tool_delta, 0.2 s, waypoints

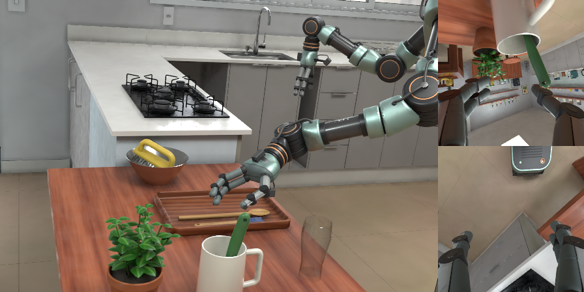R 367 428 2065, 0 100 0, -44 0 -90, 126, tips 0 -75 146, 12 74 147, -12 74 147. L 71 482 1100, -59 40 -70, 70 -17 -69, 69, tips 0 44 146, 12 -43 147, -12 -43 147. Camera 721, 3 31 95, 100 -9 0

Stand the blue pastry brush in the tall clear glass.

R500501500500500500500 L518478483509506517501t500500499i500500500m500500499
